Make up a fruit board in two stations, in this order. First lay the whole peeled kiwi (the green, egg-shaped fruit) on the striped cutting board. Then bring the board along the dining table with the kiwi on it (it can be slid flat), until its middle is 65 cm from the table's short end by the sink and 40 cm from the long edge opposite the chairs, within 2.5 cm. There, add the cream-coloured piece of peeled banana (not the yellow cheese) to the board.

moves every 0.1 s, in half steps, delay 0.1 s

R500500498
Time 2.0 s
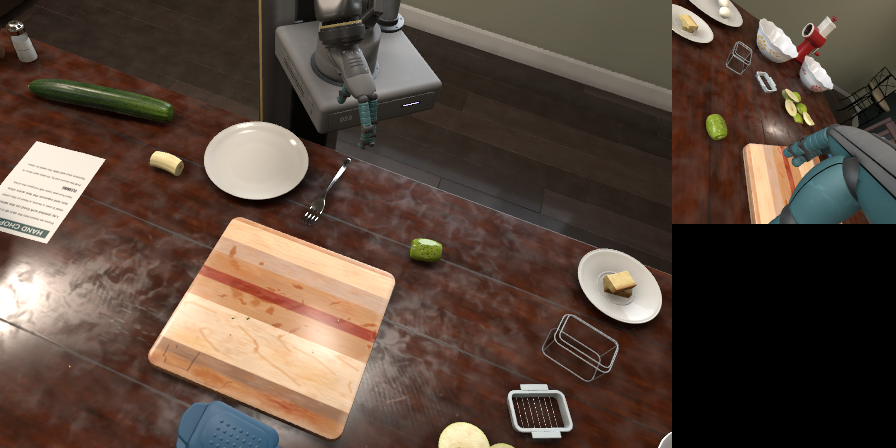C554 R522640399500600500540500408080t513490603i518589604m503590605e522576497

R496504487500502500500t500506501i500494501m500494500
R488508465500506500500t500511501i500489501m500488500
R479514435500510500500t500511501i500488501m500488500
R472518405500514500500t500505500i500496500m500494500
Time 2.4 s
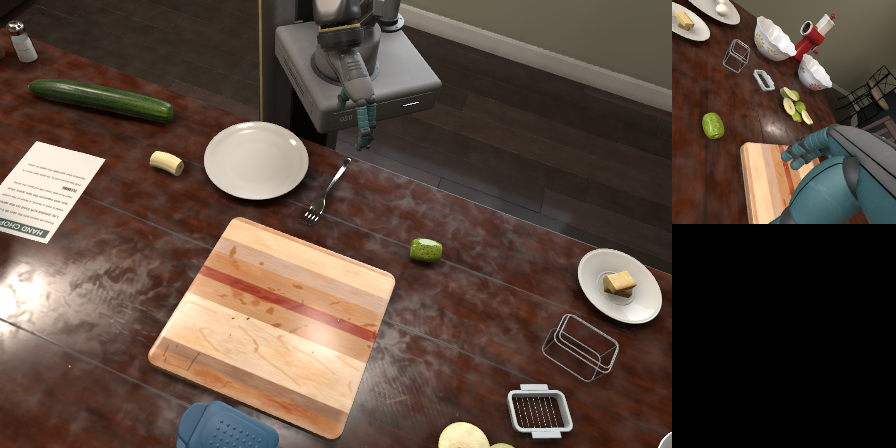C554 R521641395500600500537500407068t513499605i518579606m503580605e522575492

R468524382500518500500t500504500i500496500m500495500
R468528367500520500500t500504500i500498500m500499500
R477530360500522500500t500515500i500490500m500495500
R486532356498522500500t500502500i500499500m500499500
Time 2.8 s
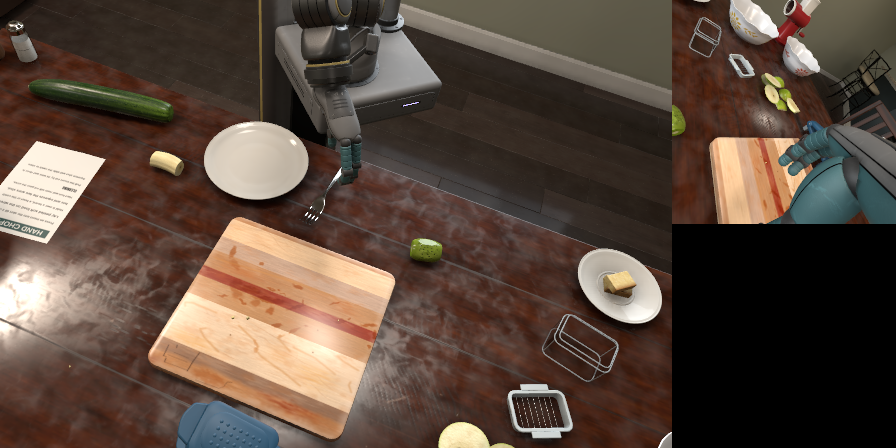C554 R516645375500600501528501404058t513505605i518574606m503576605e522575472

R512536362498522500500t500511500i500493500m500495500
R542540373498522500500t500495500i500503500m500501500
R578544408498522500500m500501500
R608548452498522500500m500501500
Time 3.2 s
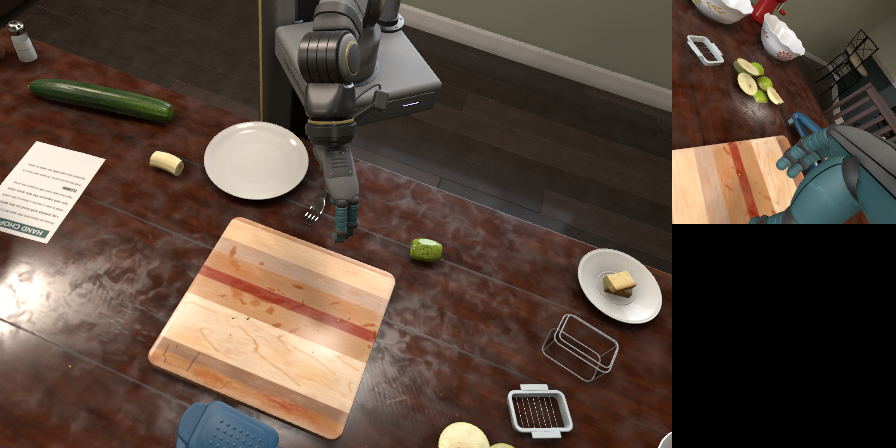C554 R518650357500600501518501402051t513509605i518571606m503574605e524580457

R625550498498522500500
R629550531498522500500
R625552555498522500500
R619554570498522500500
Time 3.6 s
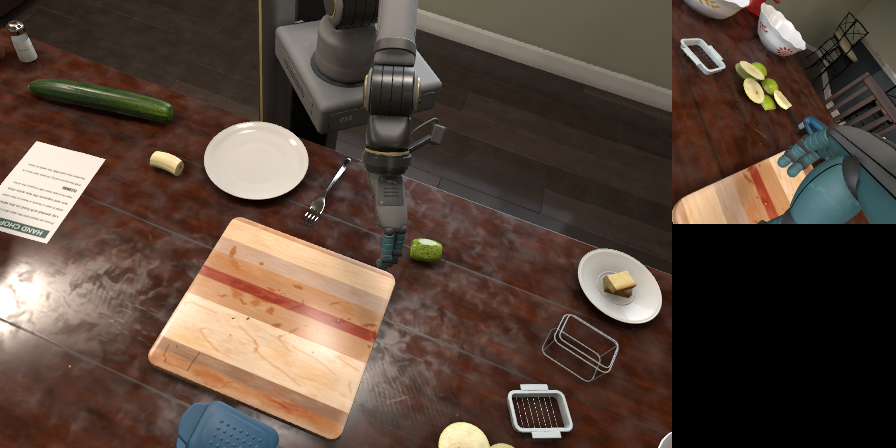C554 R540659357500600500504500400057t513505605i518574606m503574605e534582455

R610552575500520500500
R599550575500518500500
R580544566
R561536553
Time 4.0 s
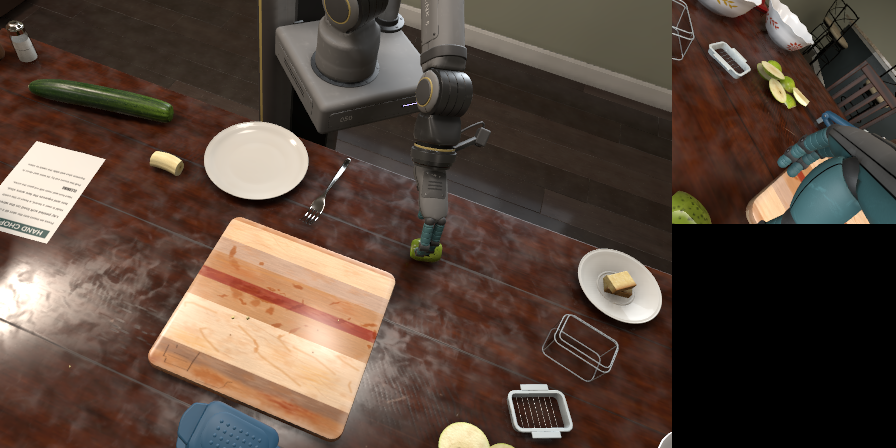C554 R555667367500600500495500400057t513505605i518574606m503574605e542581460

R538524536
R521512519500502500500
hold
hold
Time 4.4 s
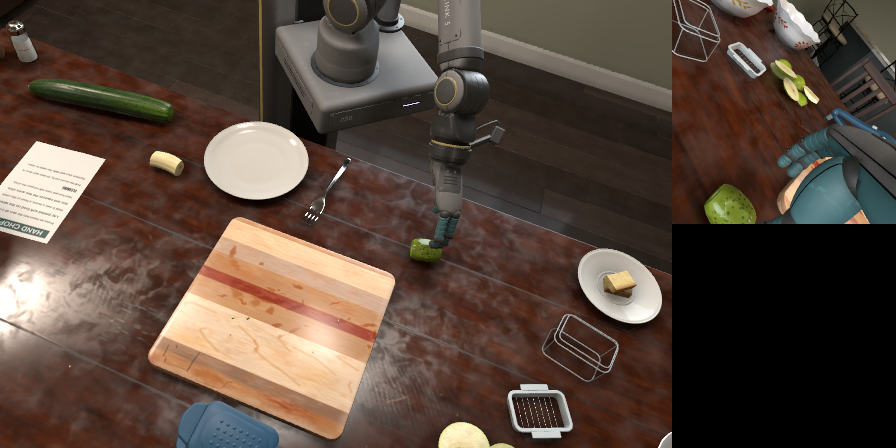C554 R561671373500600500493500400057t513505605i518574606m503574605e547582464

R500500500
hold
R498504500
R500518498500506498500
R500536498500510498500
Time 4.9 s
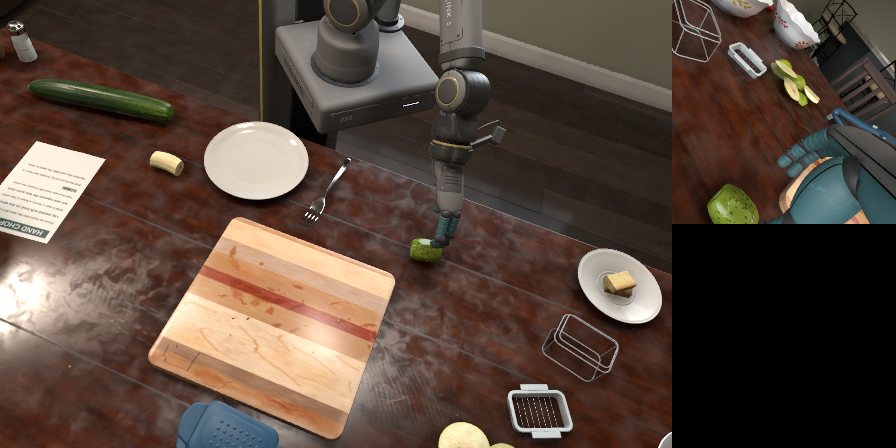C554 R561671373500600500492500400057t513505605i518574606m503574605e548582464

R502554498500512498500
R502568498500510500500
R500572500
R500572500500504500500
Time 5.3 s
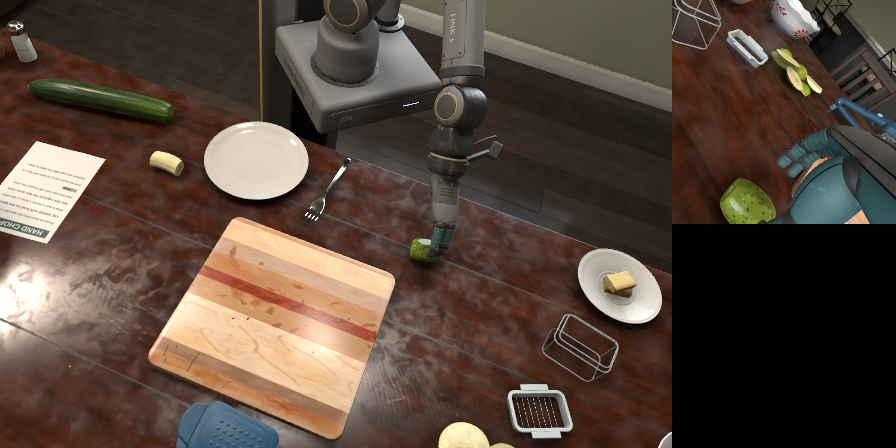C554 R562681373500600500486500401057t513505605i518574606m503574605e555586461

R498560500
R498546500
R500528500
hold
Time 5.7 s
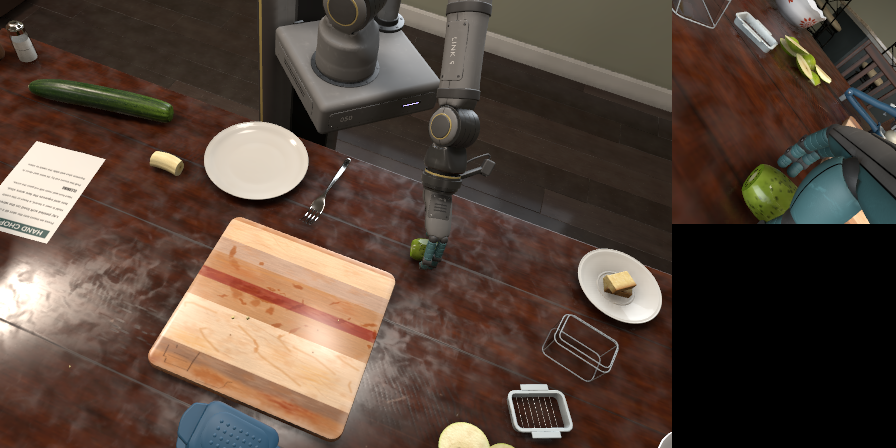C554 R562689373500600500485500401057t513505605i518574606m503574605e558590458

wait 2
Ri500501500
Rt500504500i500497500m500495500
hold
Rm500495500
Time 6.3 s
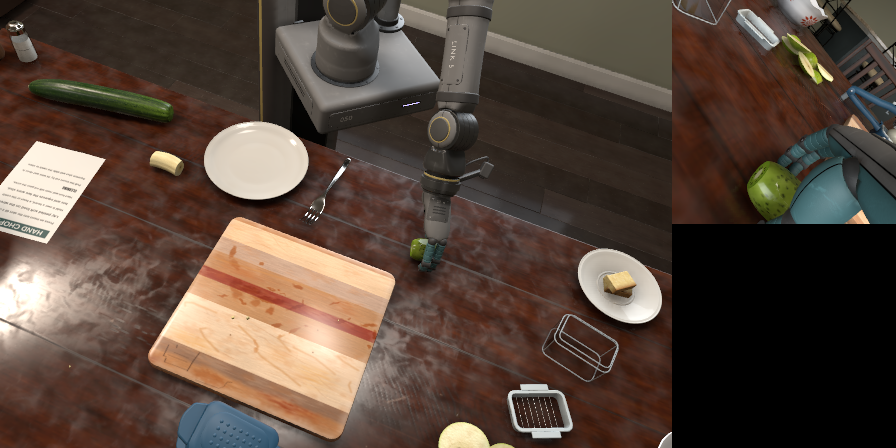C554 R562690373500600500485500401056t513505605i518574606m503574605e559591458

Rt500503500i500497500m500495500
Rt500503500i500496500m500495500
Rt500503500m500495500
Rt500504500i500496500m500495500
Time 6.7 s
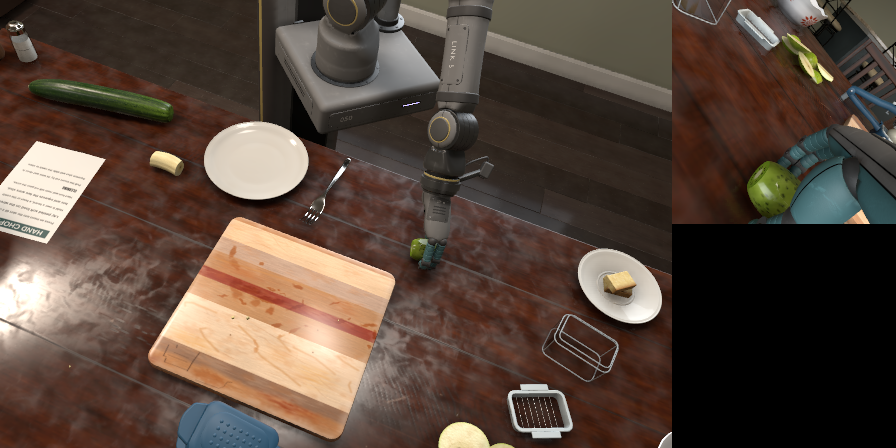C554 R562690373500600500485500401045t513510605i518569606m504566605e559591458

Rt500504500i500495500m500495500
Rt500504500i500495500m500495500
Rt500504500i500495500m500495500
Rt500499500i500494500m500500499
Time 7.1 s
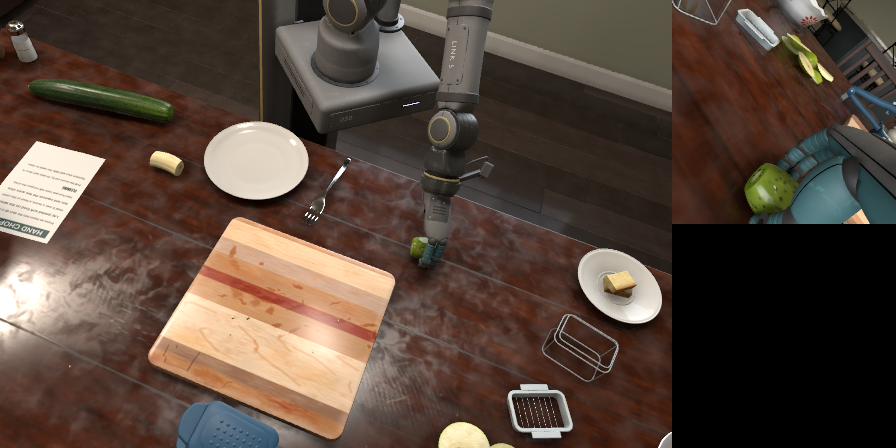C554 R562690373500600500485500401037t513513605i518564606m504562606e559591458

Ri500494500
Ri500494500
Rt500505499i500498499m500498500
Rt500509499i500497499m500497500
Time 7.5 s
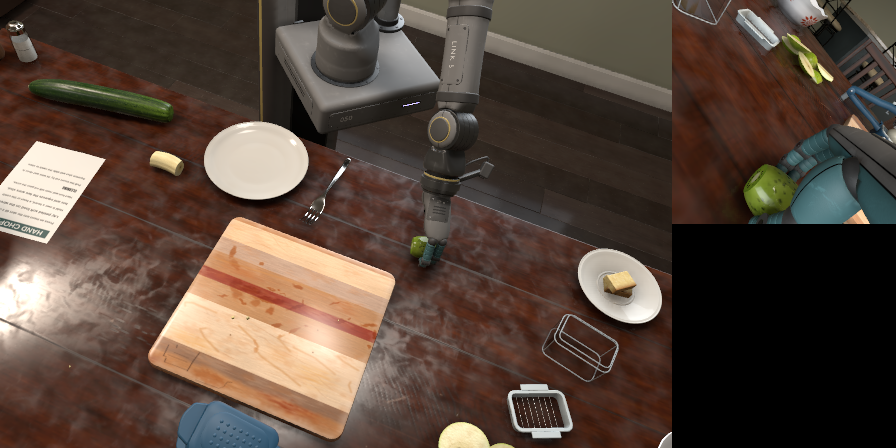C554 R562690373500600500485500401037t513511605i518559606m504562605e559591458

Ri500498499
R498490498
R498474498i500496499
R498452498500502500500
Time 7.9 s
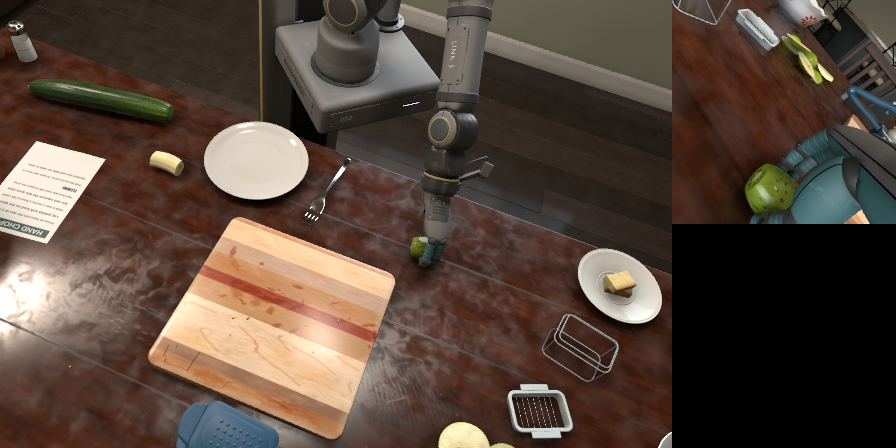C554 R562689373500600500485500401033t513514605i518559605m504561605e558590458

R498430498t501506499
R486418490500504500500
R466414477500504500500
R439430459500506500500
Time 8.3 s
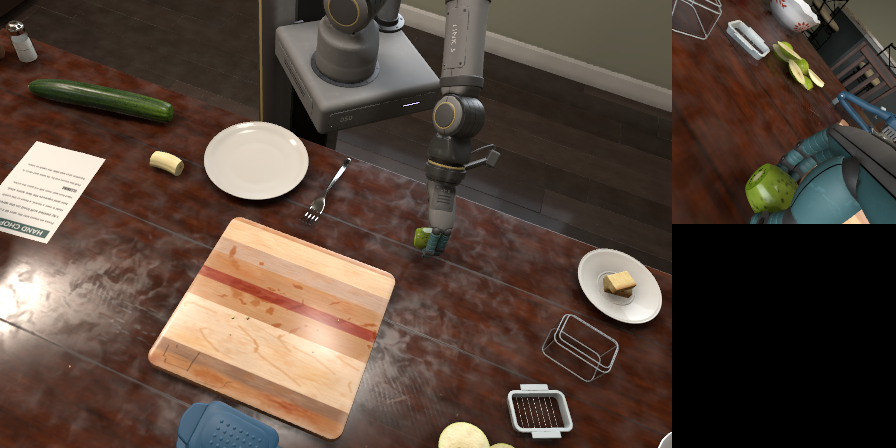C554 R561679372500600500484500401033t513514604i518559605m504561605e553585462

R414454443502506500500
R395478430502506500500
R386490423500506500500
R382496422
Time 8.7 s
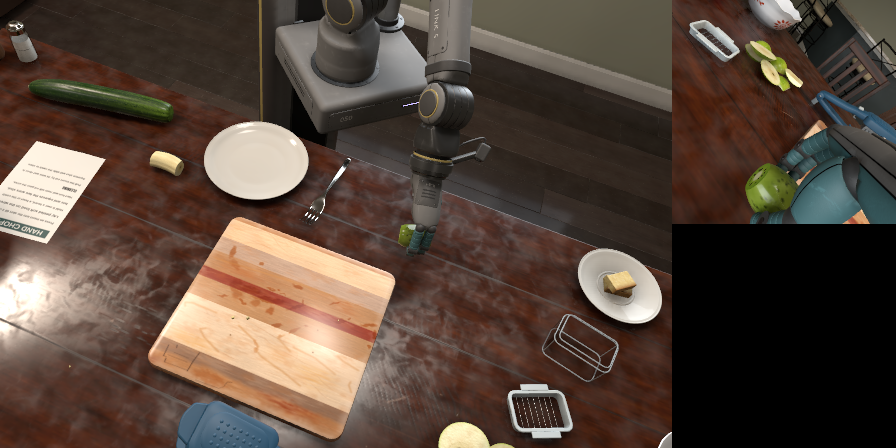C554 R550672365500600500481500402033t513514604i518559605m504560605e547584458

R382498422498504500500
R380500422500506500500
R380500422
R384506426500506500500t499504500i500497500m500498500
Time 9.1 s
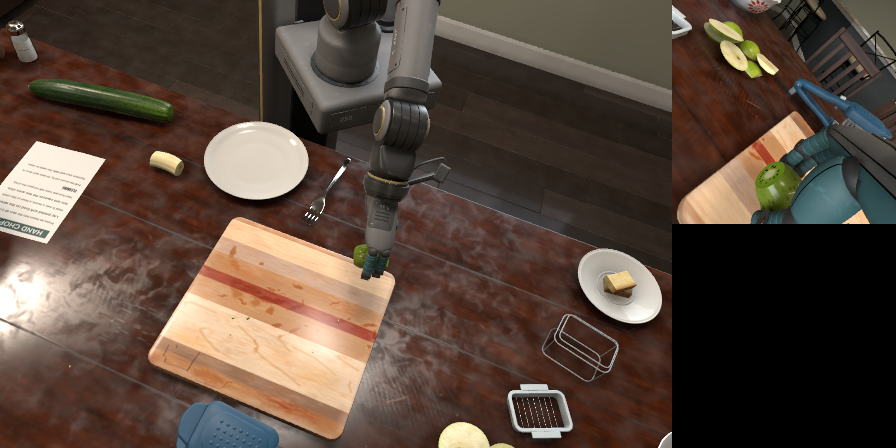C554 R531671353500600500479500402028t514517604i518557605m504560605e538587448

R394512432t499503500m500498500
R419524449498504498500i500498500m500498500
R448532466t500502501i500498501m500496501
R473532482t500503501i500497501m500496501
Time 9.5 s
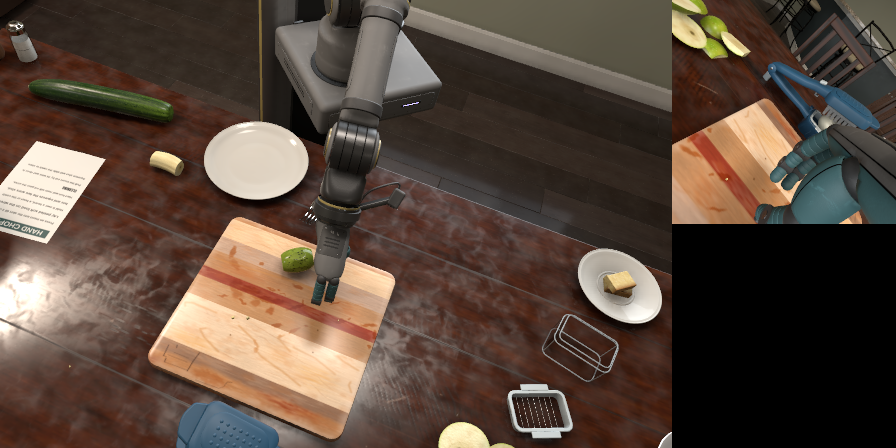C554 R513674341500600501476501403022t513521604i518554605m504557605e528594436

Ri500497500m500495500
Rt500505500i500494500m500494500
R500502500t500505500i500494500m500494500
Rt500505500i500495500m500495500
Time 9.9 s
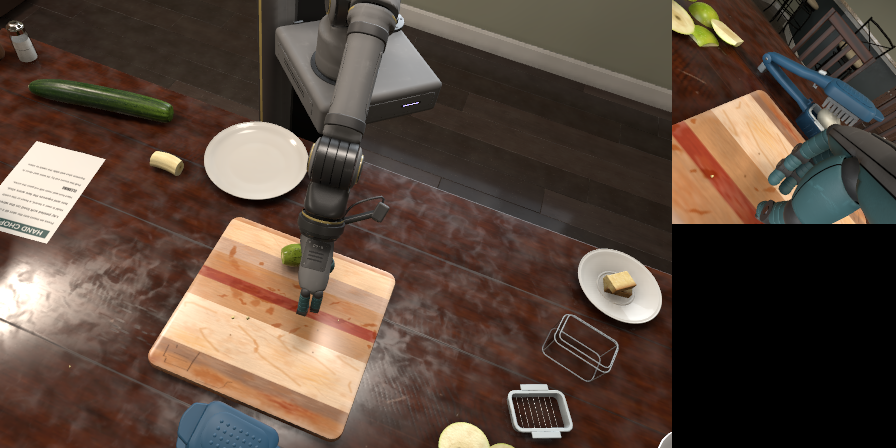C554 R511677340501600500476500403015t513524605i518551605m504552605e527596435

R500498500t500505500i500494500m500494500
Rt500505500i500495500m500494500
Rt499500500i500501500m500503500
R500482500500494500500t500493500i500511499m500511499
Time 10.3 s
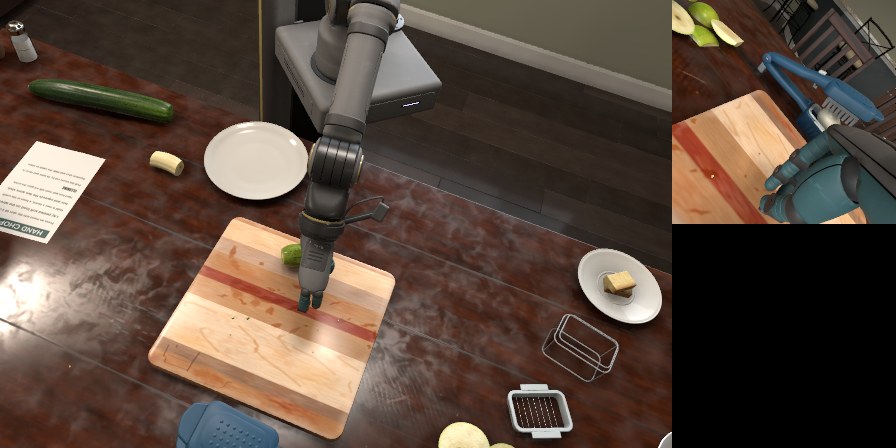C554 R511677340501600500476500403002t513530605i518545606m504545606e528596435

R498464502500486500500t500486500i500517501m500517500
R495448517500474500500t500483500i500519500m500519500
R490444536500466500500t500481500i500521500m500516501
R484454563500460500500t500484500i500516499m500515500
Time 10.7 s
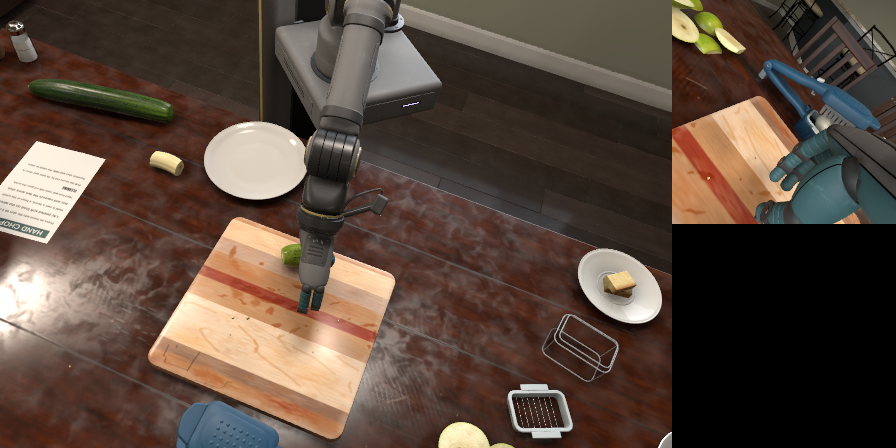C554 R510672341501600500484500401032t513517605i518561606m504563606e523592439

R477468585500456500500i500511499
R475482597500456502500
R475490597500460502500
R481494582500468500500
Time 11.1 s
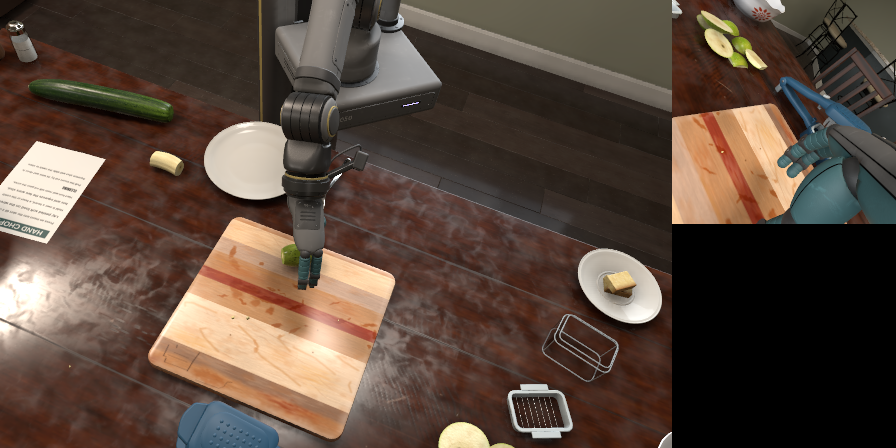C554 R507667354500600500507500400058t513504605i518574605m503574606e514584450

R486496563500476500500
R492498538502484500500
hold
hold
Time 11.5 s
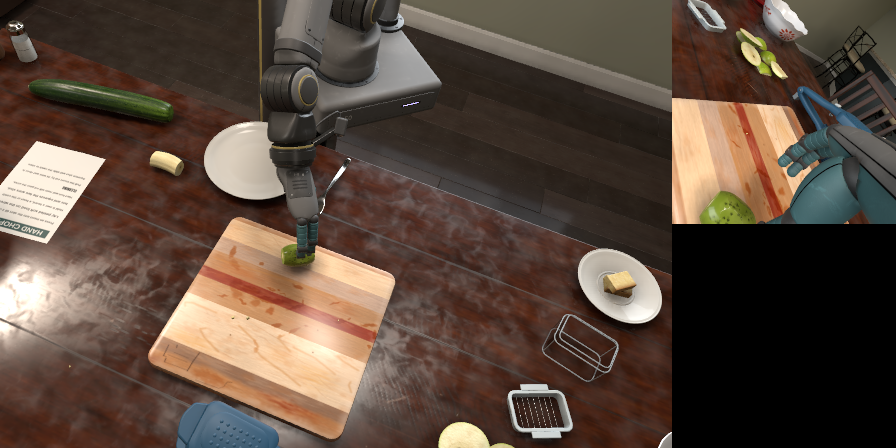C554 R505666364500600499520500402058t513503605i518574605m503575606e511582456

hold
hold
R500516500500496500500
R500534500500492500500
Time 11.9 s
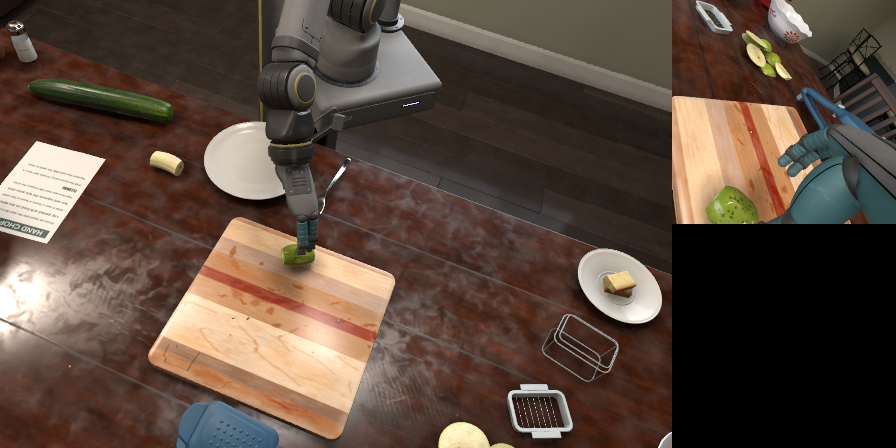C554 R505666364500600500521500402058t513503605i518574605m503575606e511582456

R500556500500490500500
R498568498500492498500
R500574500500494498500
R498572500
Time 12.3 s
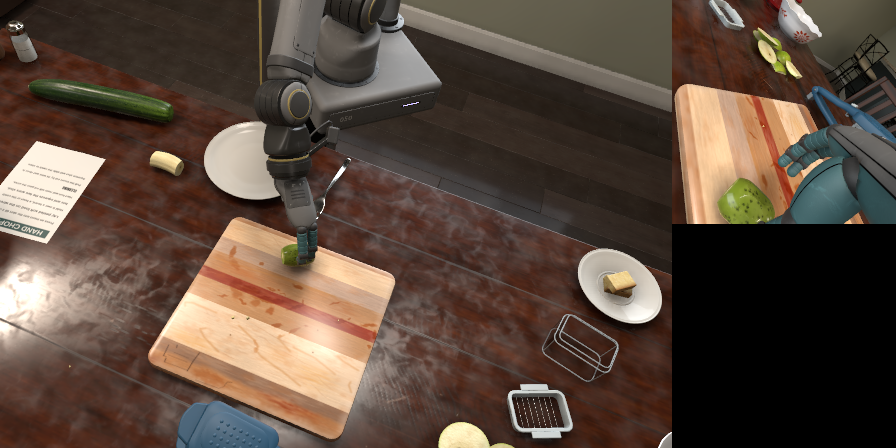C554 R505676364500600500526500403058t513503605i518574605m503575606e506585452

R500562500
R500548500
R500530498
hold
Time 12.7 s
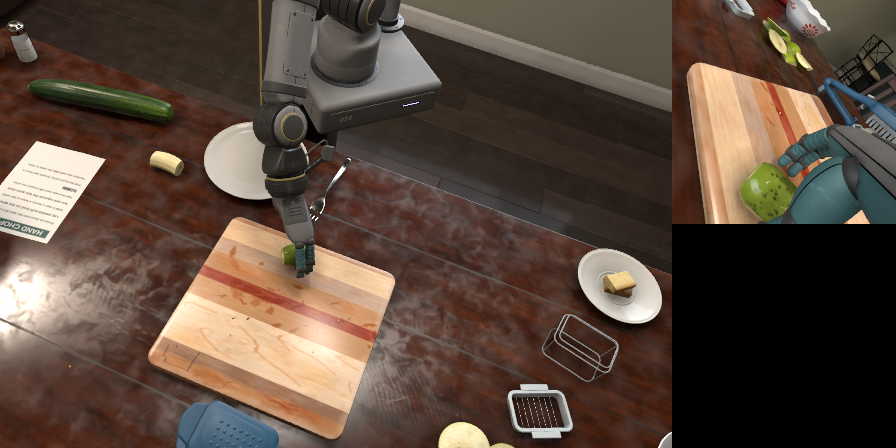C554 R504685364501600500526500404058t513503605i518574605m503575606e502589449

hold
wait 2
Rt500501499i500496500m500497499
Rt500503499i500494500m500495499
Rt500504500m500495500
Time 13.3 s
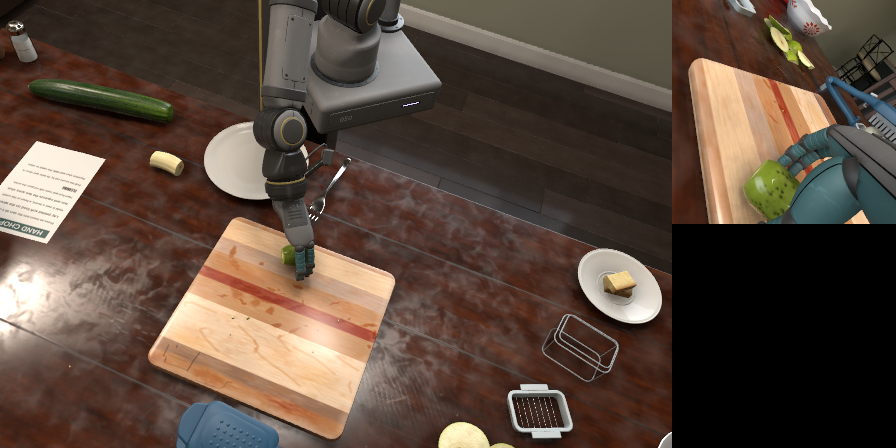C554 R505686364501600500526500404056t513504605i518573605m504574605e501589449

Rt500506500i500495500m500495500
Rt500506500i500495500m500495500
Ri500495500m500495500
Rt500505500i500495500m500495500
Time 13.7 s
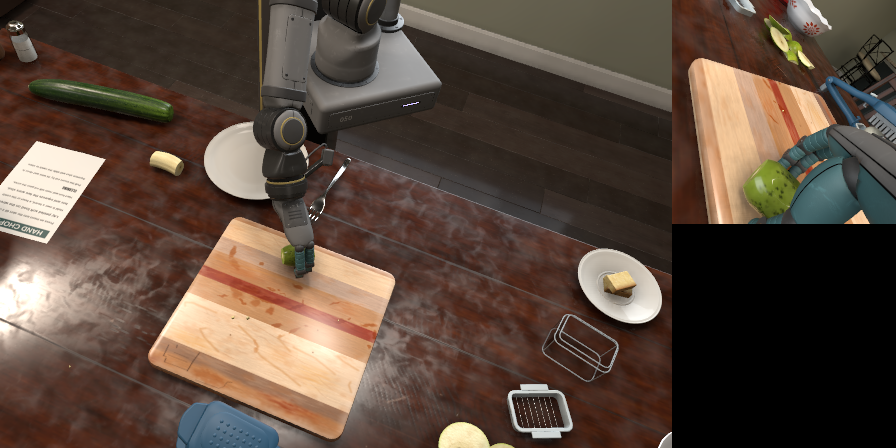C554 R505686364501600500526500404044t513510604i518566605m504567605e501589449

Rt500504500i500495500m500495500
Rt500504500i500495500m500495500
Rt500504500i500495500m500495500
Rt500499500i500501500m500495500
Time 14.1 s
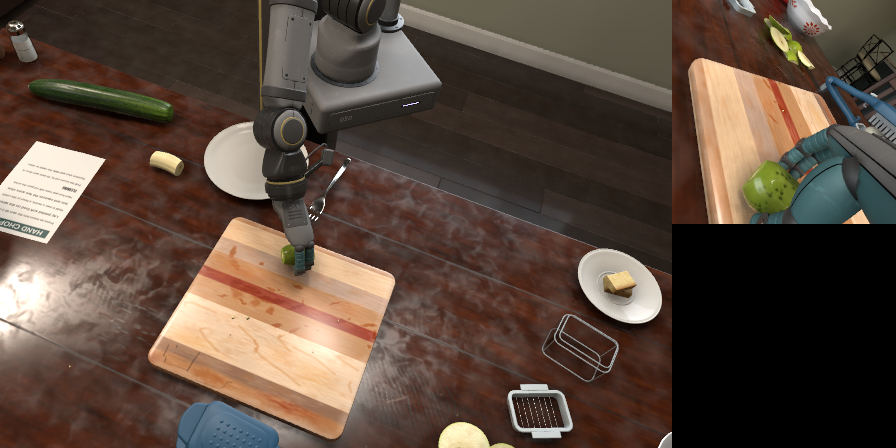C554 R505686364501600500526500404035t513513604i518561605m504561605e501589449

Rm500495500
Rt500504500i500497500m500500499
Rt500508499i500495499
R500496500
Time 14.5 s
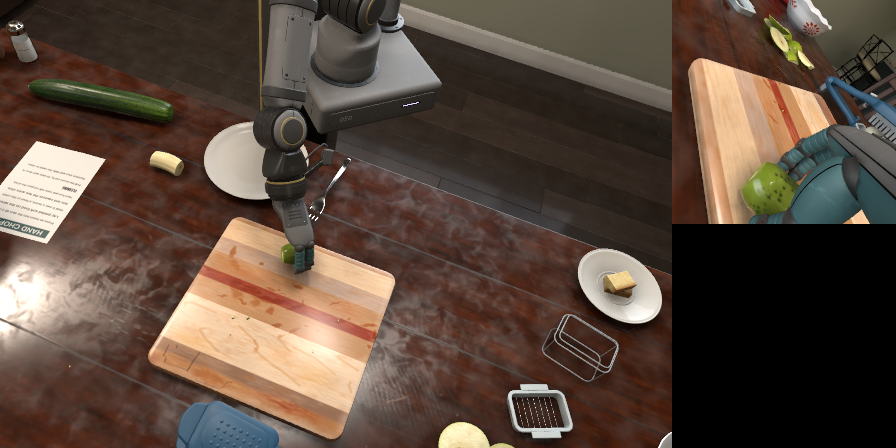C554 R505686364501600500526500404034t513513605i518560605m504560605e501589449

R500484500500506500500m500499500
R502470500500512502500m500498500
R503450493500522502500m500497500
R505434483500532500500
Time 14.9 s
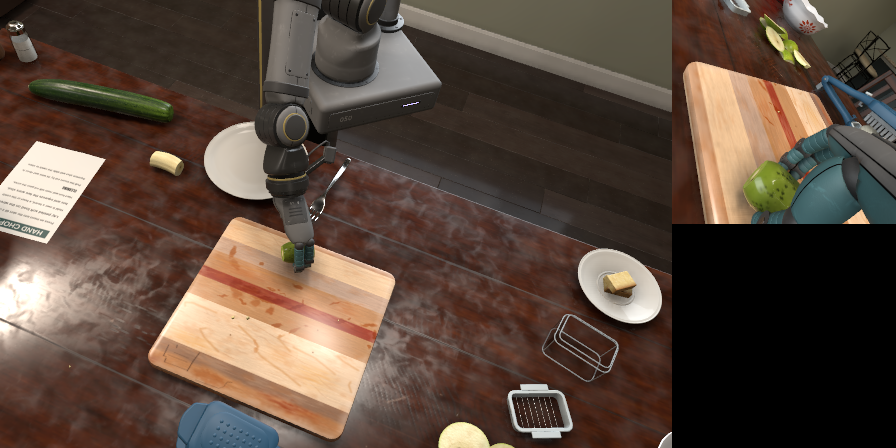C554 R505682364500600500521500402033t513515604i518560605m504560605e505587450

R510432464500538500500
R515442445500542500500
R521460419500544500500
R525480403500546500500
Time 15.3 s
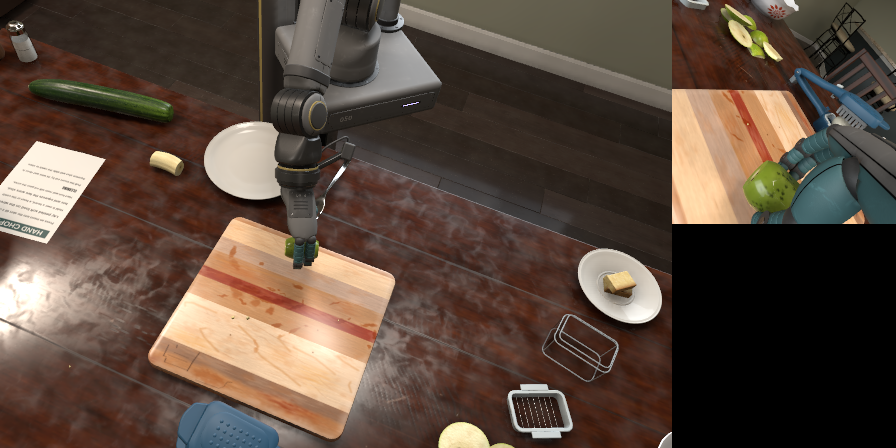C554 R506673357501600500500500400033t513515604i518560605m504560605e517585448

R526498400498544500500
R525514407498540502500
R520526434498528502500
R514532459
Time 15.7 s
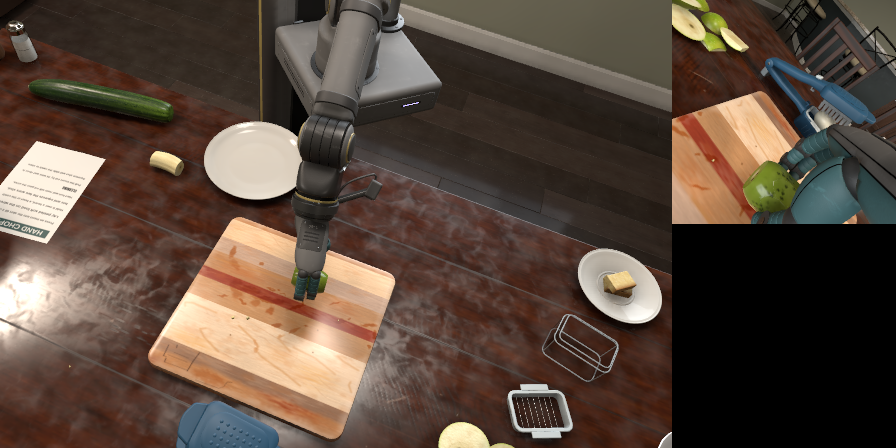C554 R510674342500600500478501403033t513515604i518560605m504560605e528593437

R505526483
R501516494
hold
hold
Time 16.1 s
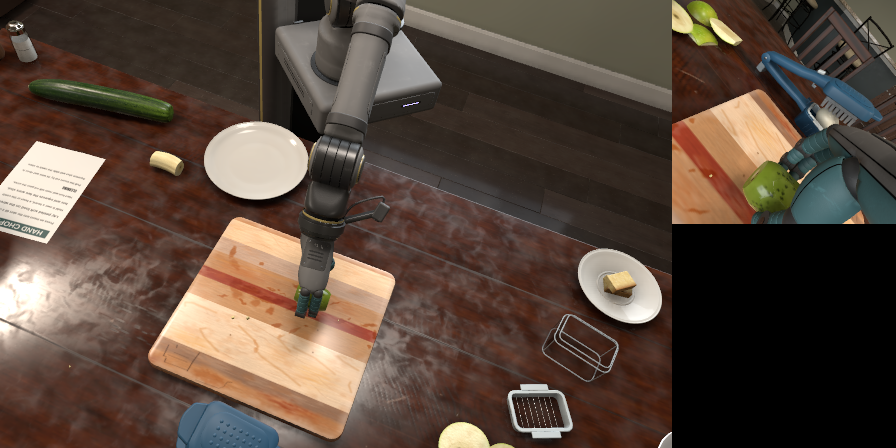C554 R511677340500600500475500403033t513515604i518560605m504560605e530596435

hold
hold
R500516500
R500532500
R500542500
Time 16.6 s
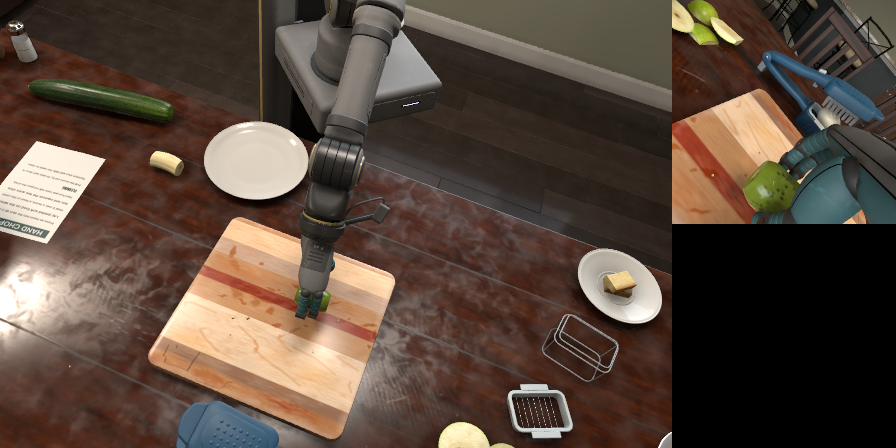C554 R511679340500600500475500403033t513515604i518560605m504560605e530597434

R500540500
R498532500
R498524500
R500514500
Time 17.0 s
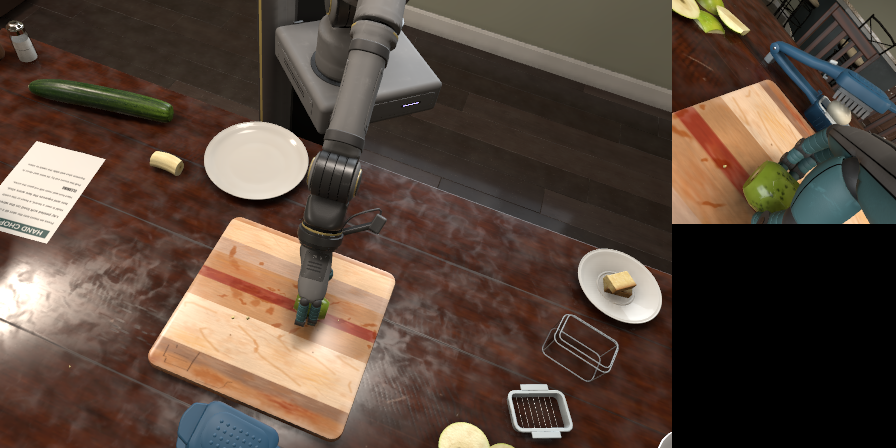C554 R511685340500600500475500403033t513515604i518560605m504560605e529599432

hold
hold
R500500500
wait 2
Rt501502500i500498500m500499500
R500498500t500499500i500500501m500499500
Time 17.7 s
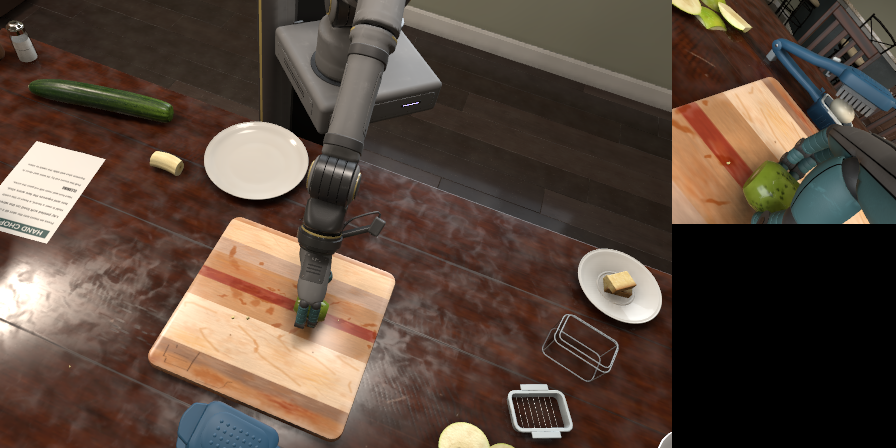C554 R511686340500600500475500403033t513515604i518560605m504560605e529599432

R500496500i500501500m500501500
R500494500t500498500i500502500m500502500
R500480500500500498500t500498500i500503499m500503500
R500462500497500496500t500497500i500503500m500503500
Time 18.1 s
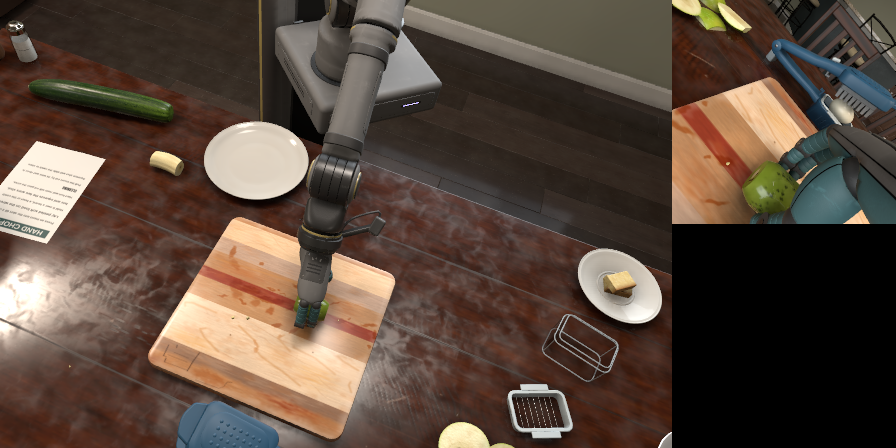C554 R511685340500600500475500403036t513513604i518562605m503561605e529599432

R504440497497500494500t500492500i500509500m500510500
R515426493496500490500t500487500i500514500m500515500
R547438476496502488500t500484500i500517500m500519500
R581458460494502487500t500483499i500515500m500519500
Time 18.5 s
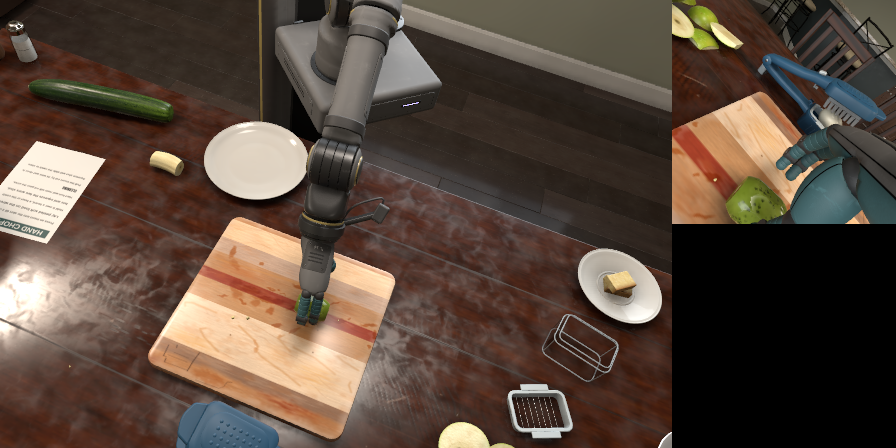C554 R513675339505600498475499403062t513501605i518576605m503576606e529595435

R609482446494502487500i499511500m500514500
R620498442493502485500i500507499
R618514442493502485500i500504499
R607526448494502487500
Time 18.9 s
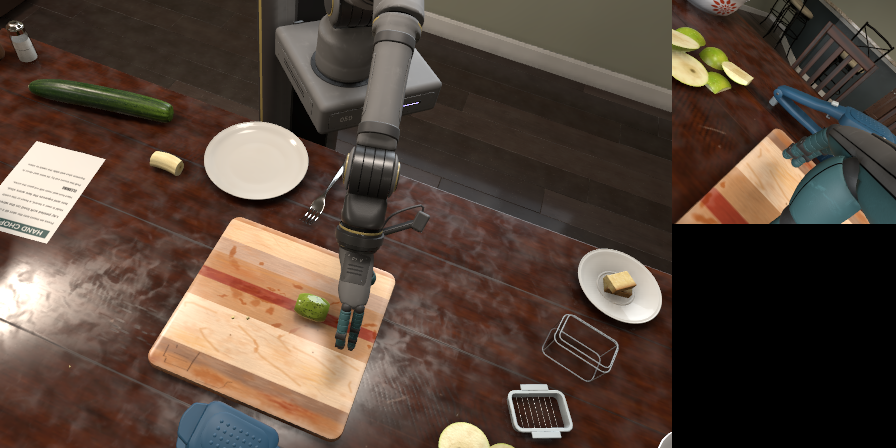C554 R531673330512599495473498404080t513490603i518587605m503589606e535601432

R577538463
R545542478
R521532491
hold
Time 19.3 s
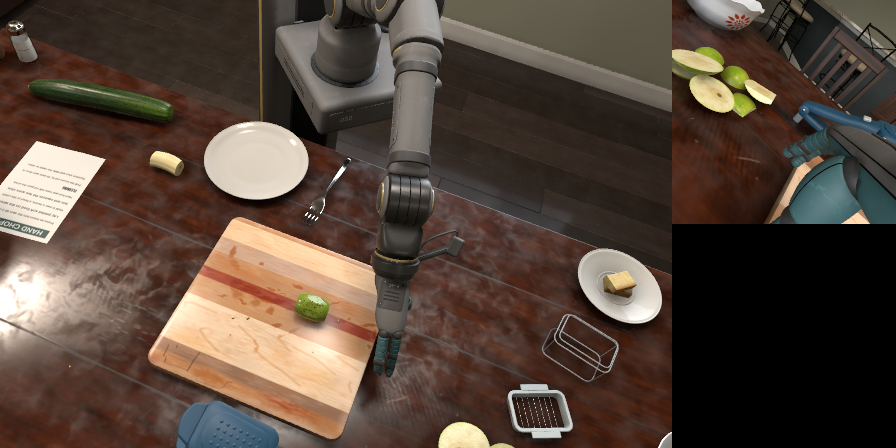C554 R541679325515599493473497404080t513489603i518589604m503590606e539607428

hold
hold
R498500500
hold
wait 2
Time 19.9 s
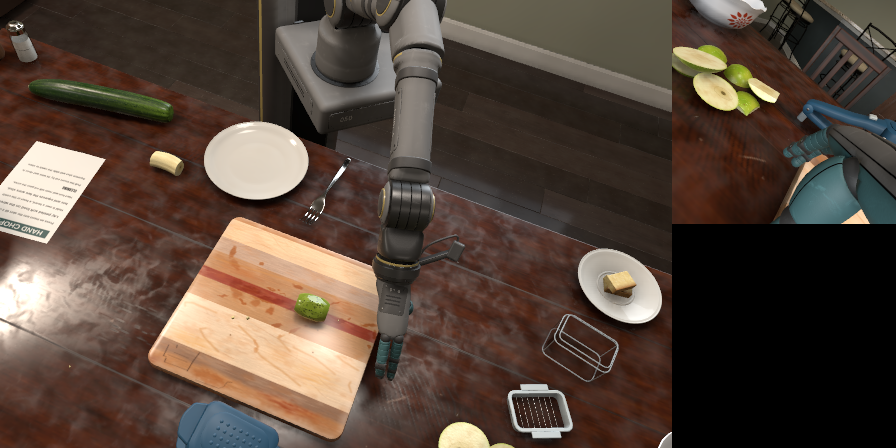C554 R541680325516599493473497404080t513489603i518589604m503590606e539608428

R498498498
hold
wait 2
R500516500
R500532502
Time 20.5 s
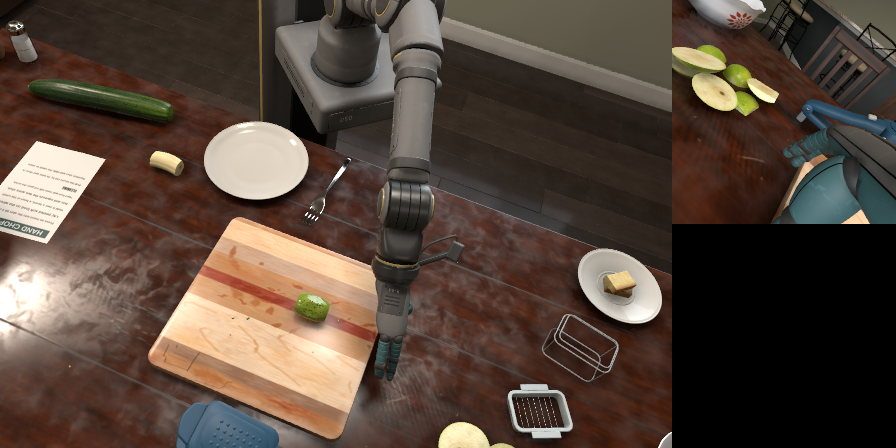C554 R541681325516599493473497404080t513489603i518589604m503590606e539609428

R500550502
R498556502500500498500
R492550503
R485536507
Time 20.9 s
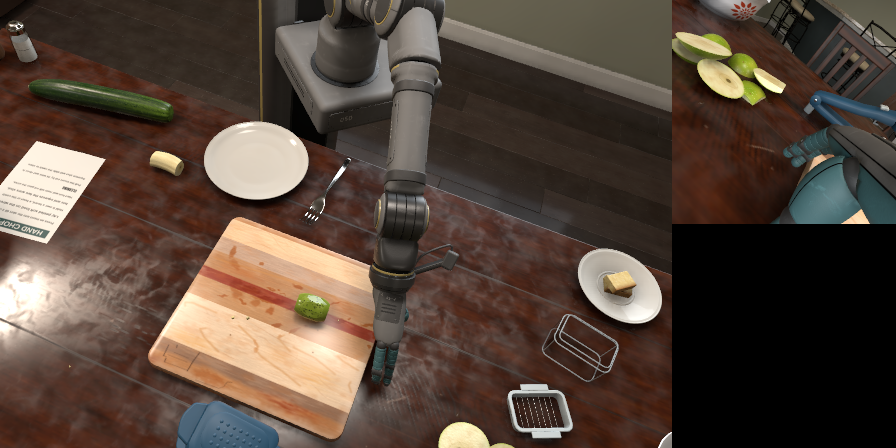C554 R541689325516598493473497404080t513489603i518589604m503590606e539612426

R477522508
R471510511
R463502512
R456500515
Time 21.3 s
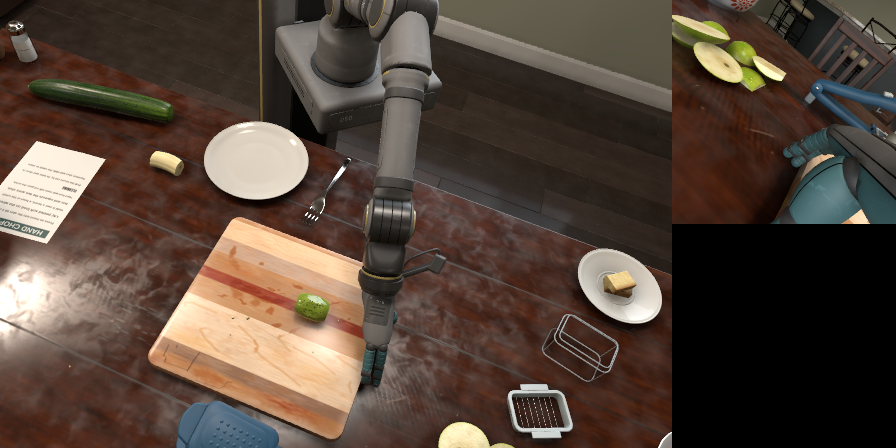C554 R537691326516598492473497404080t514489603i518589604m504590606e536611426

R442500520
R431500522t498500500
R423500525m498500499
R421500525t497500500
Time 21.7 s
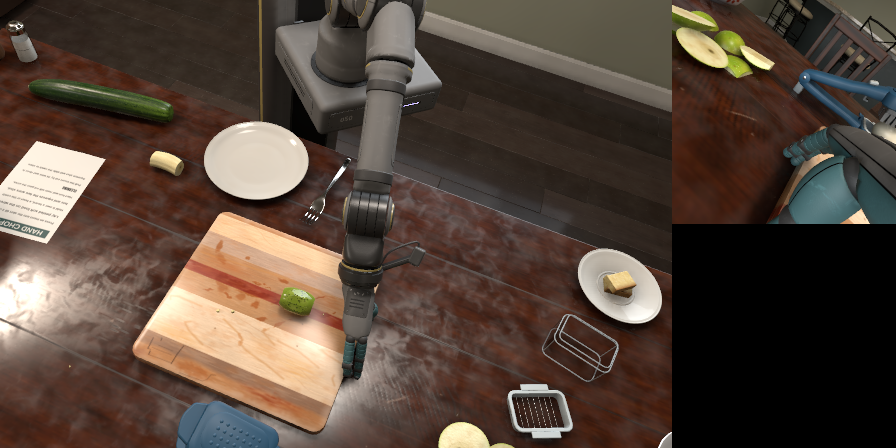C554 R530691329516598492473497404080t515489603i518589604m505590606e532608426

R419500525
R419500525t496500500
R419500525m498500500
R419500525
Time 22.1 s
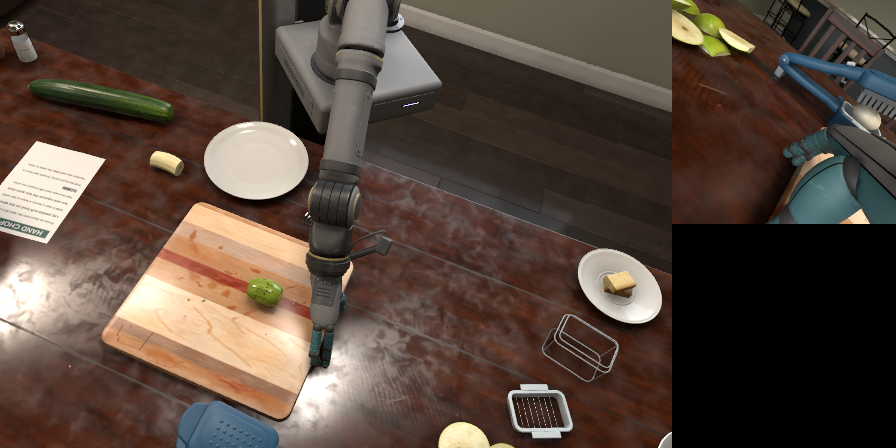C554 R516691333516598492473497404080t514490603i518589604m504590605e521604428

R419500525t496500499m498499500
R419500525
R419500525
R419500525t496499500m499500501
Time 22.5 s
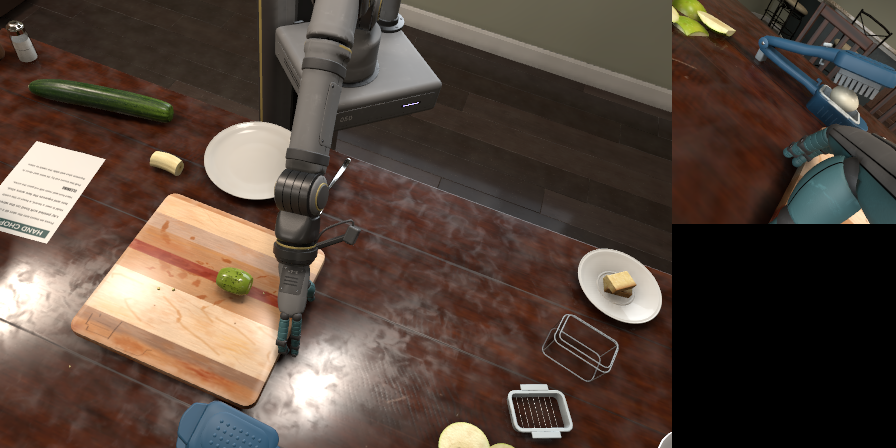C554 R504692337516598492473497404080t513490603i518589604m503589605e511603431

R419500527t495499500
R421500527t496499499
R427500524t497499499
R435500521
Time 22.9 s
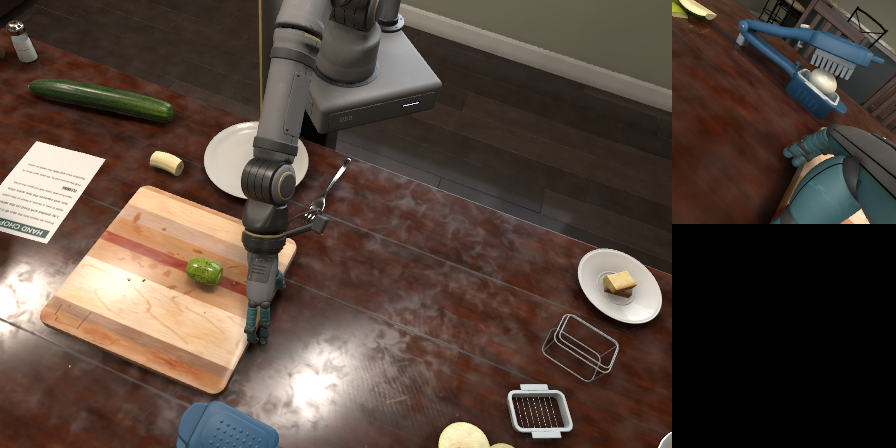C554 R492691341516598492473497404080t511489603i518589604m503590606e503602434

R448500517
R462500512
R475500506t498500500
hold
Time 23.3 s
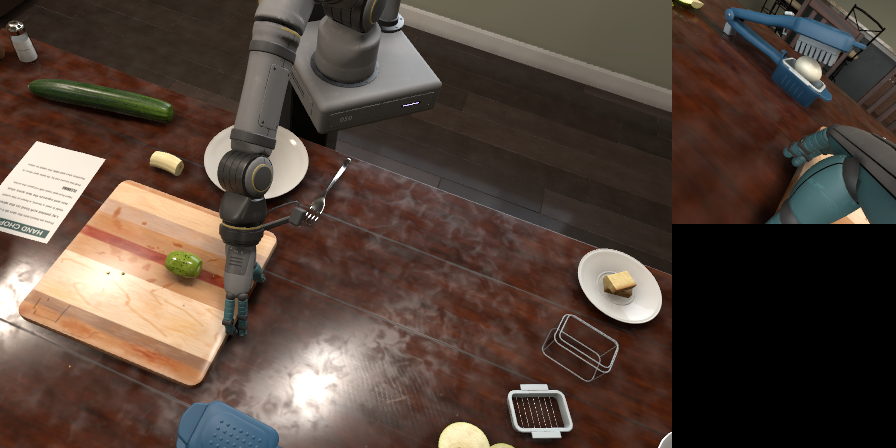C554 R486691343516598492473497404080t511489603i518589604m503590606e498603436

R492500501t499501501
hold
hold
Rt499500500m500499500
